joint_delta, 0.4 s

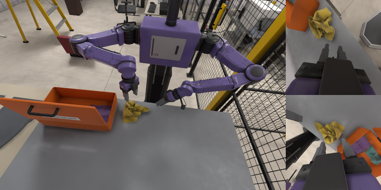R joints 89 59 96 126 -53 -109 48, 411 -167 1071, 5 7 -100, 81 -58 0, 55. L joints 80 53 68 132 -113 -36 -45, 343 11 940, 12 -66 -74, -55 58 -60, 30. Torso joints 836. Base. Camera 858 -63 1657, -62 -5 -78, -14 99 4

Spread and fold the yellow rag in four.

L466482492486361537428500 B500500500
